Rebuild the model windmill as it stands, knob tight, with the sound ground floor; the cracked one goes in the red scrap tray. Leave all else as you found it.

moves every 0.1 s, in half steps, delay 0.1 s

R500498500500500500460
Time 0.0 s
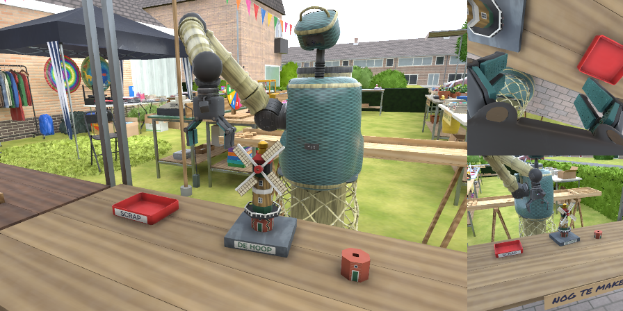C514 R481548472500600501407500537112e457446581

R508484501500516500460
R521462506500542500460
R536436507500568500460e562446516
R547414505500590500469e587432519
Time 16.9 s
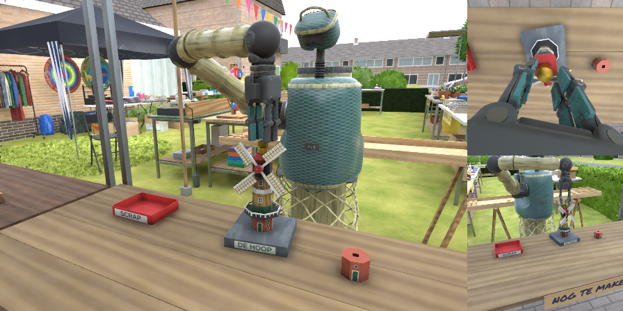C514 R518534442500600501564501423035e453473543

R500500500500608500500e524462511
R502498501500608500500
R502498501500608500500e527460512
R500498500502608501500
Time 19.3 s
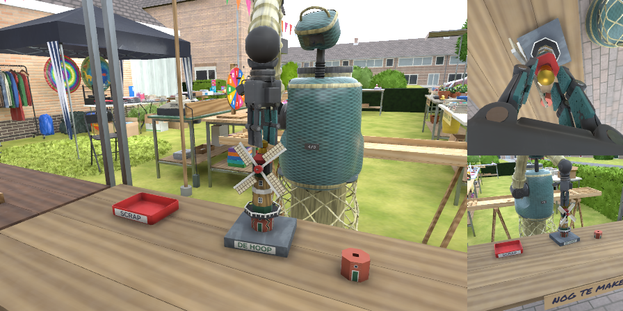C514 R518538442500600500588500548035e533426550

hold
hold
hold
R500498500500498500480
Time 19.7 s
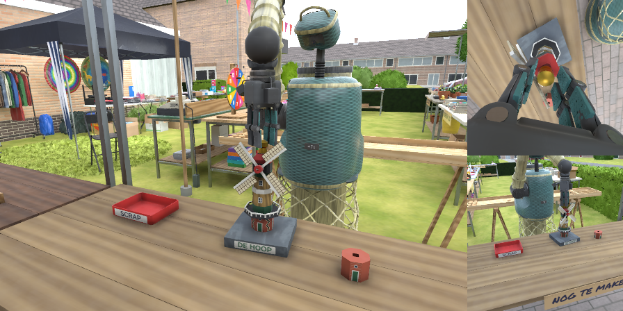C514 R518538442500600500588500547035e534426549

hold
hold
hold
R500500500499494502500
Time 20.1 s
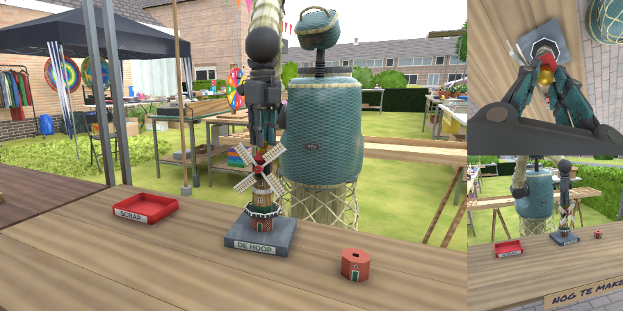C514 R518537443500600500588499547025e534426549

R500500500499462502500
R500500500500424500500e429504508
R498500499500402500500
R498500499500392500500e397514509
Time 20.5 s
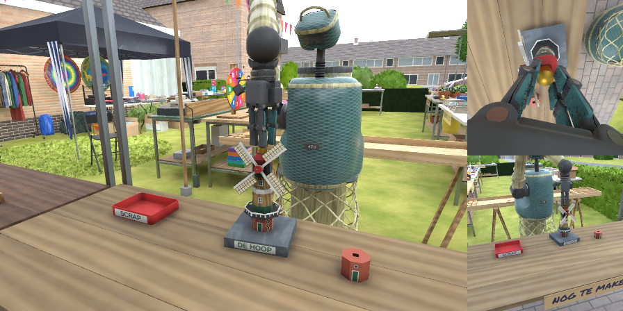C514 R518537443500600501564500577025e527426550

R500500500500388500500
R500500500501386498500
R500500500501386498500e397534503
R500500500501386498500
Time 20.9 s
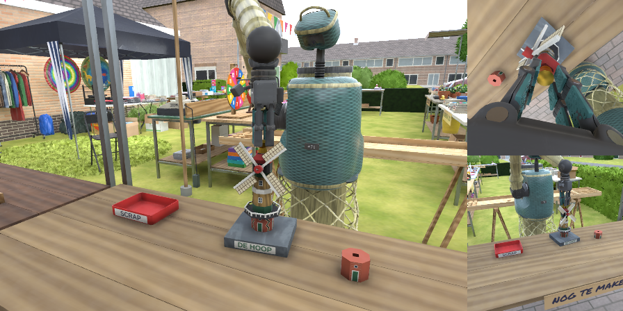C514 R518537443499600500484500599025e507430552

R500500500501388498500e406544495
R501500498501388498500
R501500498501386498500
R501500498501386498500e424550491
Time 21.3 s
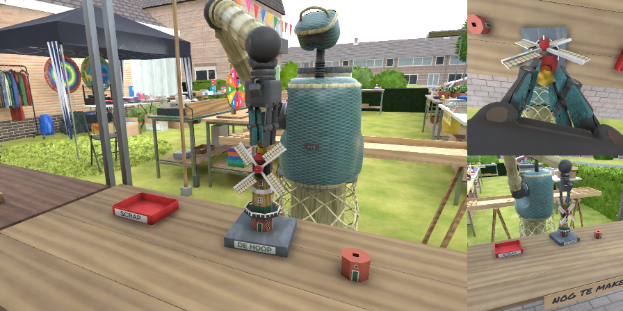C514 R518537443500600500414499552025e487439551

R501500498501388498500
R501500498501388498500e434554488
R501500498501386498500
R501500498499386497500e445554488
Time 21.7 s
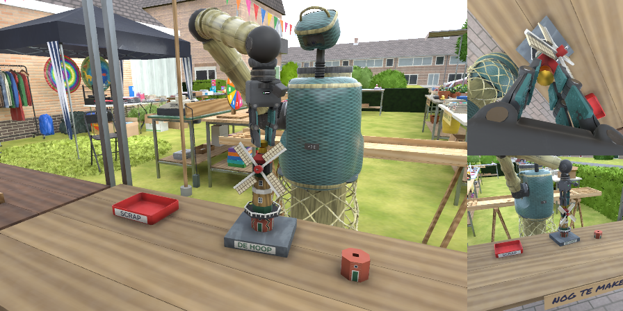C514 R518537442500600501402500480025e472449549

R501500498499386497500
R501500498501388498500e455550488
R501500498501390498500
R501500498501390498500e464548487
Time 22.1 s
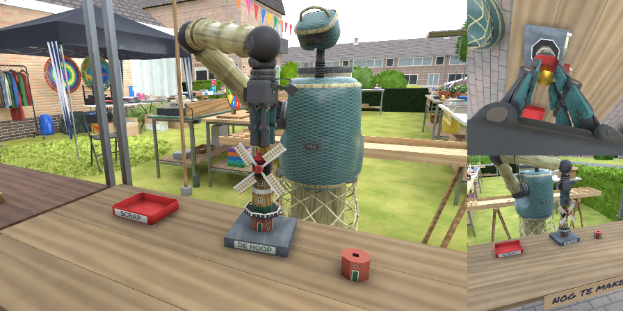C514 R518537442500600501461501408025e462460547

R501500498501392498500
R501500498500392500500e473544488
R501500498500392500500
R501500498500392500500e477542487
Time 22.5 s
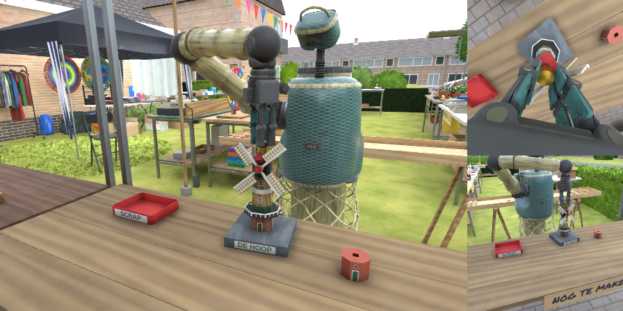C514 R518537442500600501542501409025e455470544

R501500498500392500500
R501500498501392498500
R501500498500394500500e483538489
R501500498500396500500
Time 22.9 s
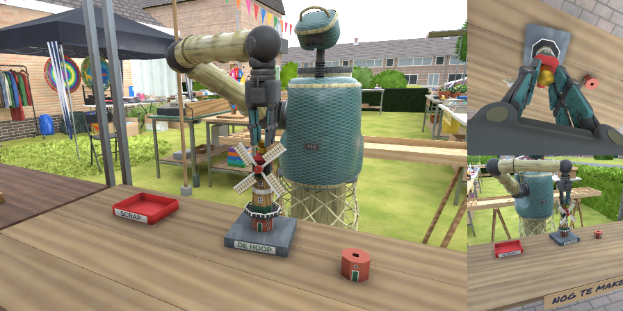C514 R518537442500600501591501459025e451477542

R501500498501398498500
R501500498498402499500e486532491
R501500498498424499500
R501500498500462500500
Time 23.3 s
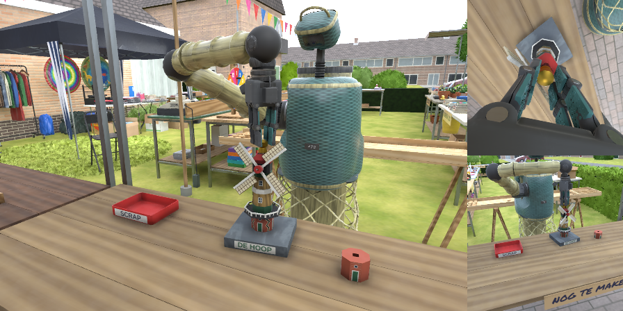C514 R518537442500600500591500541025e448485540

R501500498500490500500
hold
hold
R501500498500502500510
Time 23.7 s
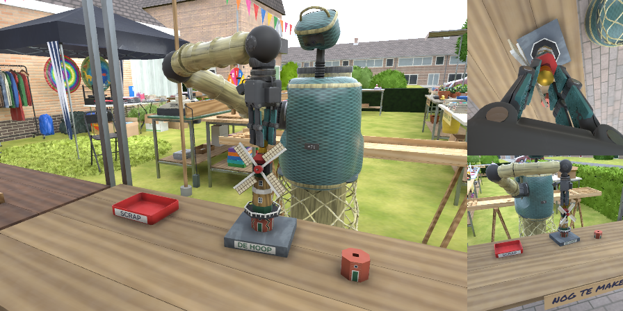C514 R518537442500600500587500550025e447486539

hold
hold
hold
R502496501500518500500
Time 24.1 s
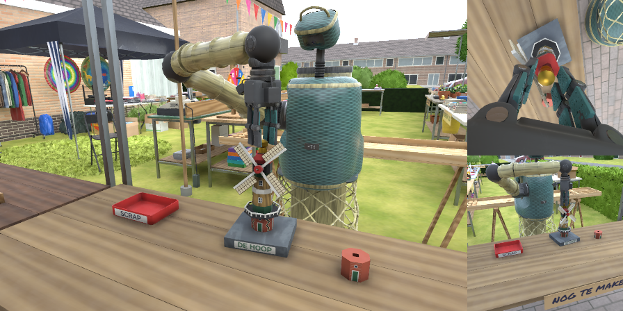C514 R518537442500600500587500549035e448486539

R502490501500552500500e507484505
R502484501500582500500e510474508
R502486501500600500500e513466511
R502490501500606500500e517462513
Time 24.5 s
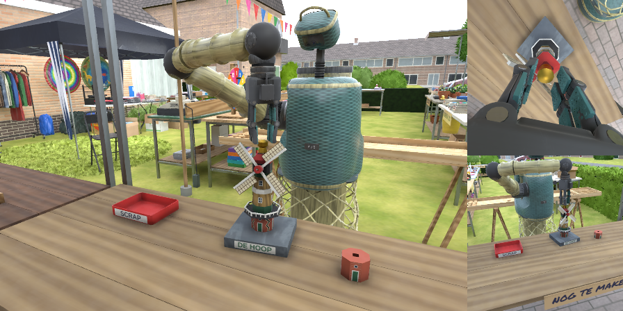C514 R518535442500600500600500506035e449483540

R502494501500608500500e517462513
R500498500500608500500
R500500500500608500500e519462511
R500498500500606500500
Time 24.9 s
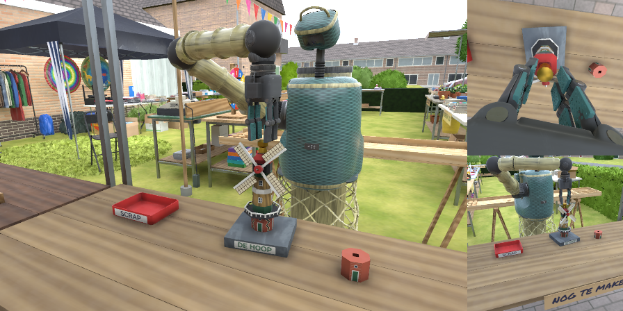C514 R518534442500600501572501431035e453474543

R500498500500606500500e521462512
R502498501500608500500
R502500501500608500500e527460512
R501498498500608500500
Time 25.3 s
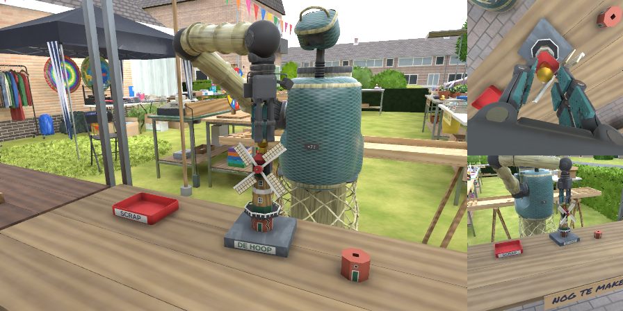C514 R518534442500600501499501400035e458466545

R500498500500610500500e532458512
R502498501500610500500
R502500501500612500500e540454513
R500498500500612500500
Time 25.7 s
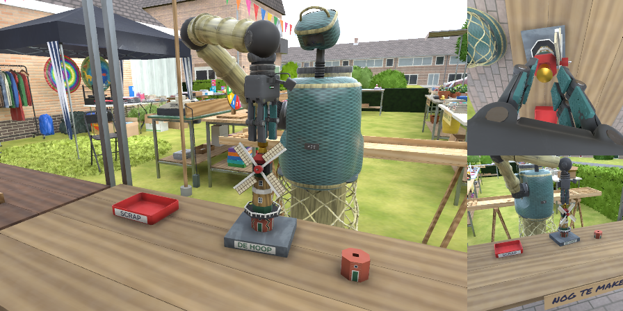C514 R518534442501600501425501434035e465456548

R500498500500612500500e551452512
R502498501500612500500
R502500501500612500500e560454509
R500498500500612500500
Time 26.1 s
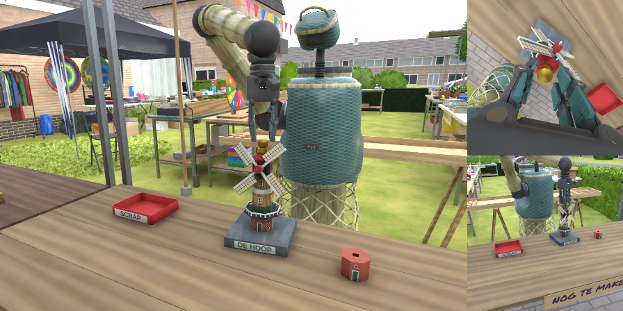C514 R518534442500600500401500513035e476446551

R500498500500614500500e569456508
R502498501500614500500
R502500501500612500500
R500500500500610500500e582462503
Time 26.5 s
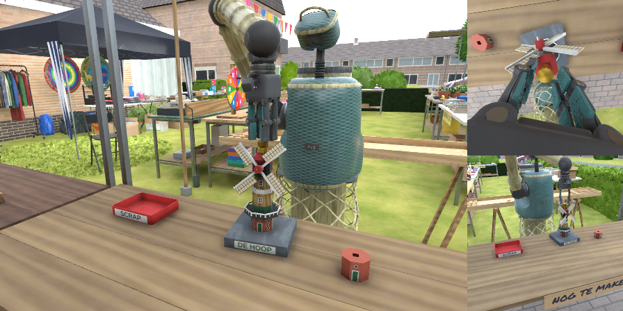C514 R518534442500600500446500584035e491436553

R500498500500612500500
R499500502500612500500e592472498
R502502501500612500500
R502506501500612500500e595486490
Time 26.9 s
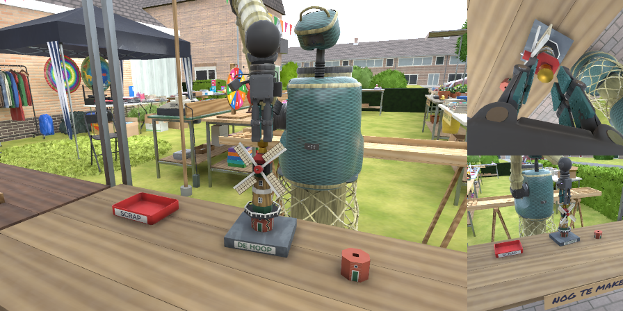C514 R518534443500600500528500596035e511428553

R500512500500604500500
R500516500500590500500
R500510500500556500500
R500504500500520500500
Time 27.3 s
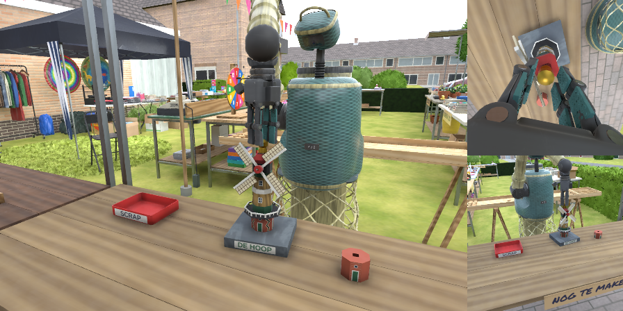C514 R518537442500600500585500553035e531426550

hold
hold
R502500501500500500480
hold
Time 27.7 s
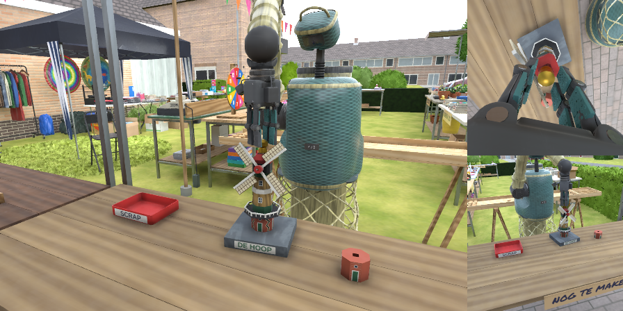C514 R517537442500600500587500550035e533426550

hold
hold
R500498500499494502500
R500498500499464502500e464500504
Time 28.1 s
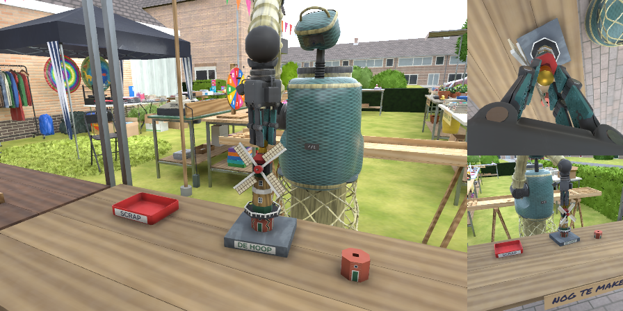C514 R518537443500600500586500550025e533426550

R500498500500428500500
R500498500500404500500
R500498500500392500500e401514508
R500498500500388500500
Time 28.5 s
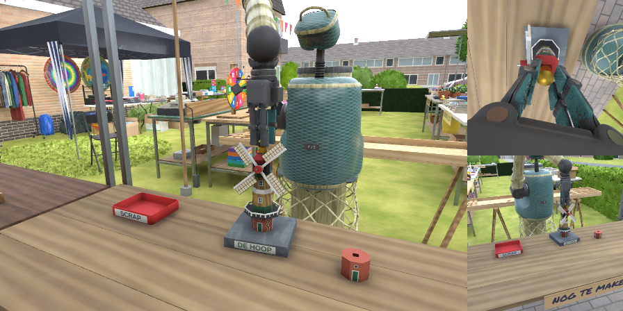C514 R518537443499600500546500589025e522427551

R500498500501386498500e396528504
R501498498501386498500
R501498498501388498500e402538500
R501498498501388498500
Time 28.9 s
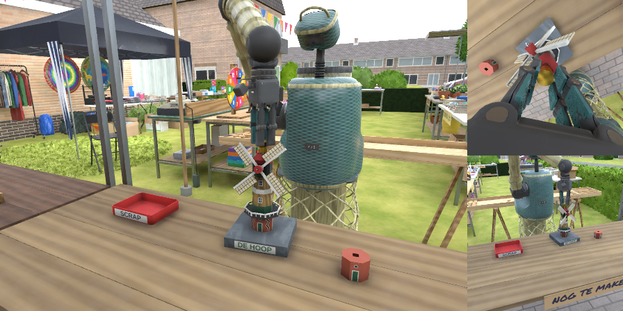C514 R518537443499600500462499593025e501432552

R501498498501388498500e412546495
R503498499501388498500
R503498499501388498500e426550492
R503498499501388498500
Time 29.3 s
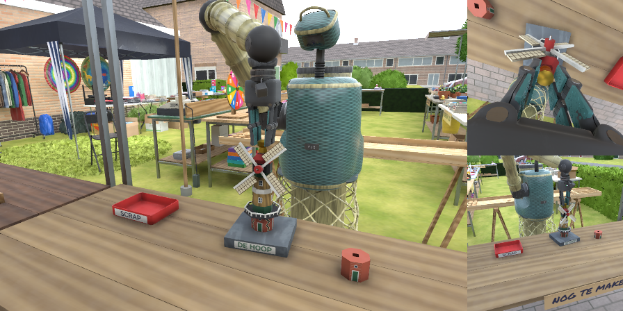C514 R518537443500600501409500542025e483441551

R503498499501386498500e436552489
R503498499501388498500
R503498499501388498500e447552489
R503498499499388497500
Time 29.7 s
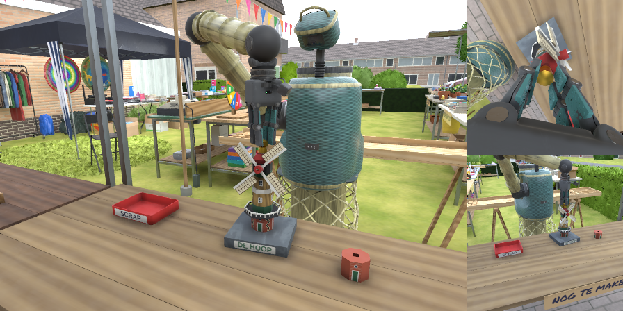C514 R518537442500600501414500450025e470452549

R503498499499388497500e455550488
R503498499501390498500
R503498499501390498500e466546488
R503498499501392498500
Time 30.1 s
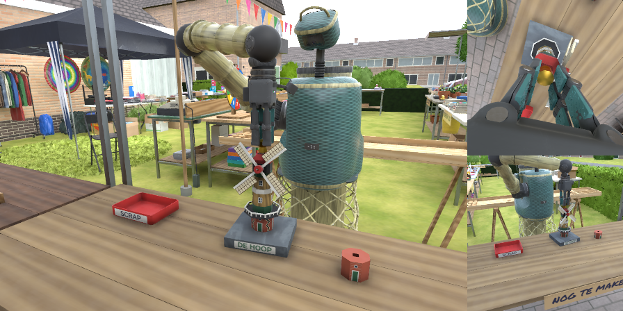C514 R518537442500600501480501402025e460462546

R503498499501392498500e471546487
R503498499501392498500
R503498499501394498500e477542487
R503498499500394500500
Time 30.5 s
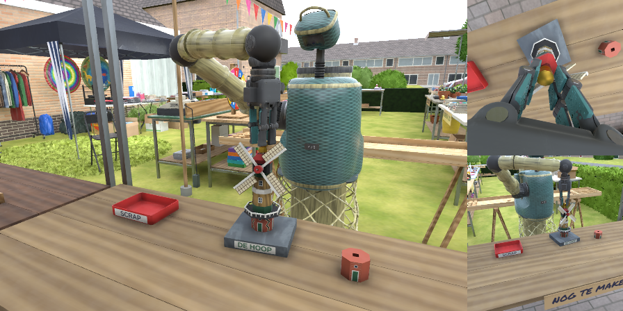C514 R518537442500600501558501419025e454471544

R503498499500392500500e481538489
R503498499500392500500
R503498499501392498500e485536488
R503498499500396500500
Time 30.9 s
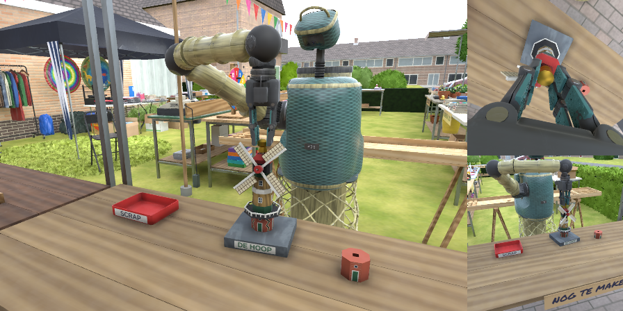C514 R518537442499600501599501487025e450480541

R503498499500402500500e490532488
R502498501500424500500
R502496501501462498500
R502492501
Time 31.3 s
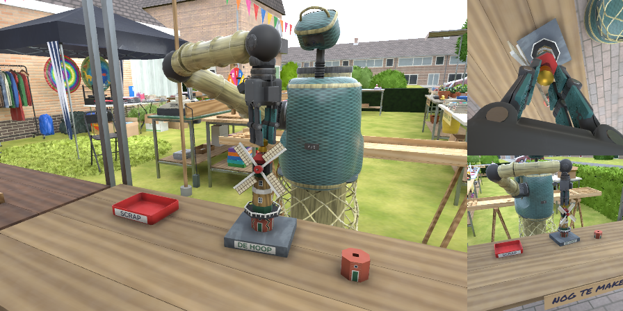C514 R518536442500600501588500548025e448486539

hold
hold
hold
hold
R502478501500510500500
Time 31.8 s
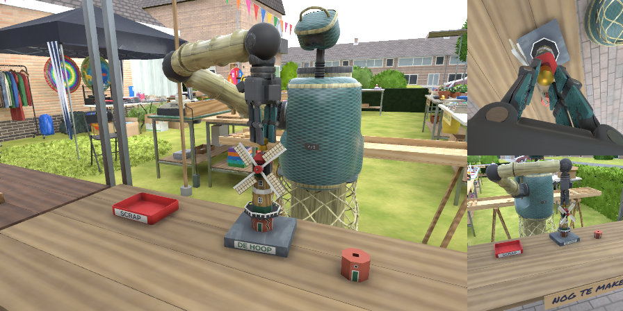C514 R518535442500600501587499549025e448486539

R499462502500522500500
R493460514499546502500e501474520
R484472526499568502500e493474531
R477482532500578500500e487474540
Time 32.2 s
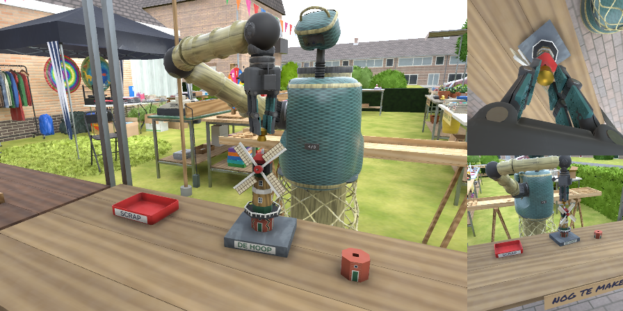C514 R517529444499600500597500525025e449482541

R476490536500580500500e486474544
R475502538500580500500e485478546
R473512539500580500500e483484547
R470526540500580500500e478490547
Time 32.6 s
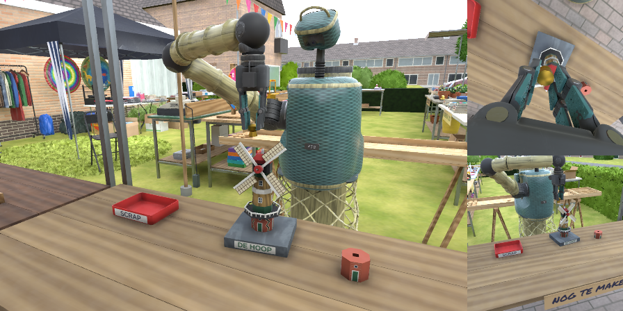C514 R512528452500600500594500465025e445477551

R468538541500580500500e476494549
R465552543501580498500e476500549
R465564543501580498500e475506546
R463574542500580500500e474512542
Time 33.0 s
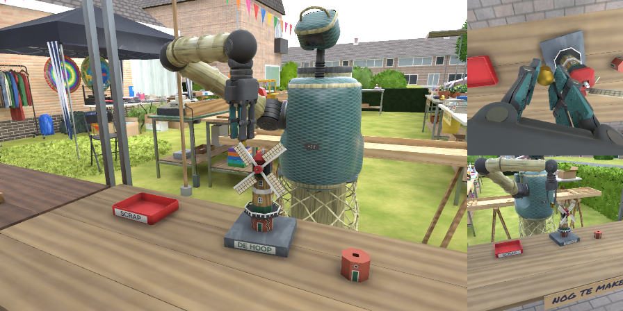C514 R504538461500600500557500418025e440475562

R464582540500580500500e475514540
R464590540500580500500e476516536
R465594538500580500500e477518532
R465598536500580500500e480520527
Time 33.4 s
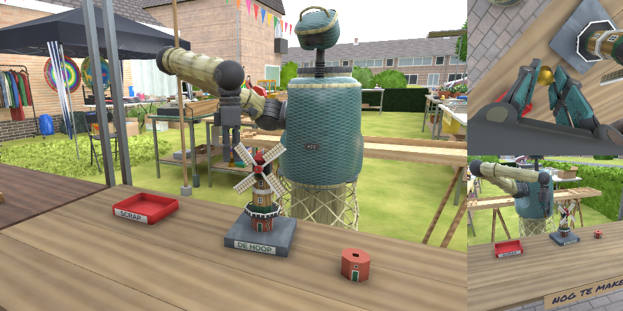C514 R496557471500600500499500400025e434479571

R463598536500580500500e481522523
R464600534500580500500e482522519
R465598532500578500500e484524515
R471590528500572500500e486524510
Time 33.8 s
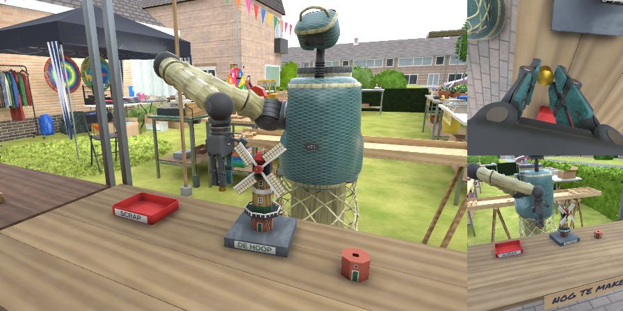C514 R488580478500600500442500419025e430483576

R477578523500562500500e490520505
R486558514500538500500e495514496
R493542506500516500500e496512492
R499532502e498512489
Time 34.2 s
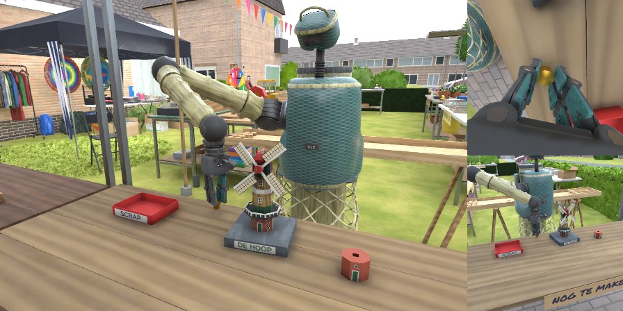C514 R484595482500600500416500446025e427488577

R500526500e500510489
R501514498e500506494
hold
hold
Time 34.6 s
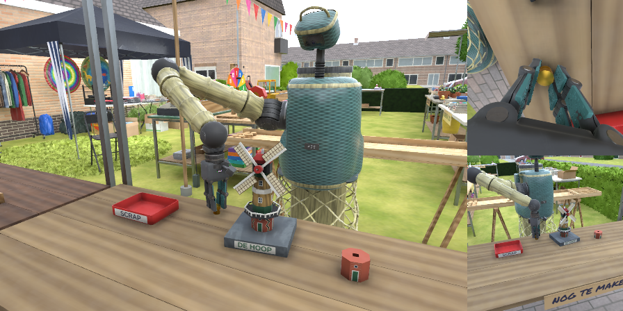C514 R483599483500600500415500447025e427490576

hold
R500504500500500500520
hold
R503502499
hold
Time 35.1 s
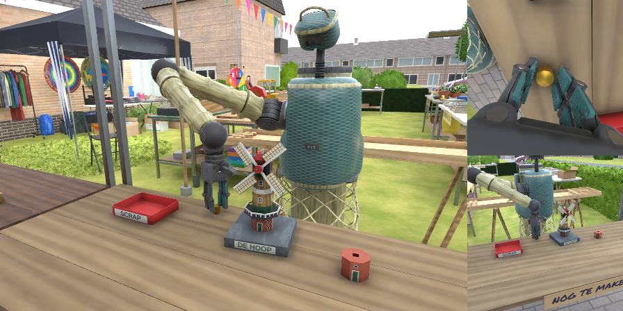C514 R483600483500600500415500447046e427490576

hold
R500498500
hold
hold
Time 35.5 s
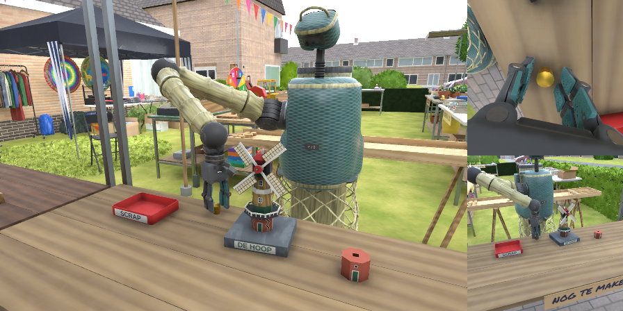C514 R484600483500600500415500447045e427490575

hold
R500480500
R503462499498504499540
R516456497491526497540e499484525
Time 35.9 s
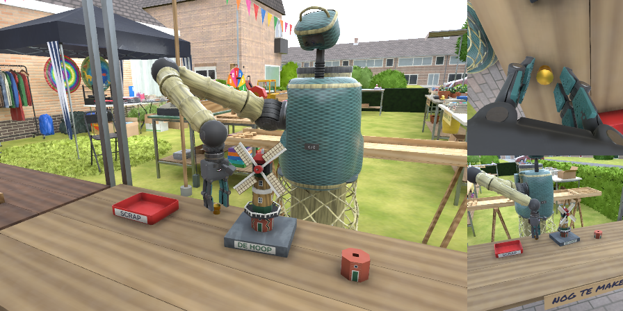C514 R483597482501600500415500447045e427489576

R532462495482550491540e497488531
R547464488474560490540e504480525
R560464482470560493529
R570464477472554496500e544426484
